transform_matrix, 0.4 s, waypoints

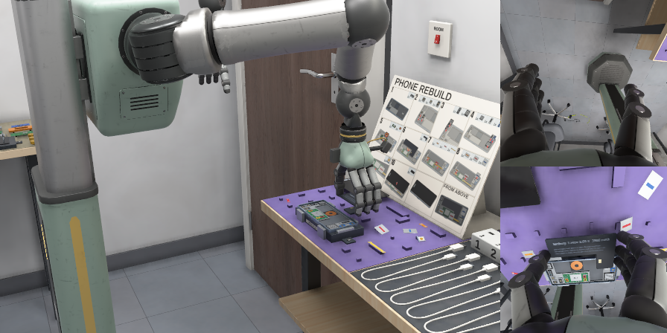R 510 -178 57, 1 -2 -100, -1 -100 2, 102, tips 0 -63 145, 23 57 147, 0 57 146, -23 58 147. L 379 349 255, 0 0 -100, 0 -100 0, 126, tips 0 76 145, 23 -74 147, 0 -74 147, -23 -74 147. Base. Camera -225 -1324 632, 36 87 -34, 92 -40 -4
right matrix: 1.000 -0.012 0.007 0.510 -0.012 -1.000 -0.018 -0.178 0.007 0.017 -1.000 0.057; gripper: 0.102; thumb: 0.000 -0.063 0.145; index: 0.023 0.057 0.147; middle: 0.000 0.057 0.146; ring: -0.023 0.058 0.147
left matrix: 1.000 0.001 -0.002 0.379 0.001 -1.000 0.000 0.349 -0.002 0.000 -1.000 0.255; gripper: 0.126; thumb: 0.000 0.076 0.145; index: 0.023 -0.074 0.147; middle: 0.000 -0.074 0.147; ring: -0.023 -0.074 0.147
base: 0.000 0.000 0.000

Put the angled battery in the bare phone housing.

right matrix: 1.000 -0.021 0.006 0.458 -0.021 -1.000 -0.019 -0.167 0.006 0.019 -1.000 0.053; gripper: 0.087; thumb: 0.000 -0.058 0.146; index: 0.023 0.054 0.147; middle: 0.000 0.055 0.147; ring: -0.023 0.055 0.147
left matrix: 1.000 0.001 -0.002 0.379 0.001 -1.000 0.001 0.349 -0.002 -0.001 -1.000 0.255
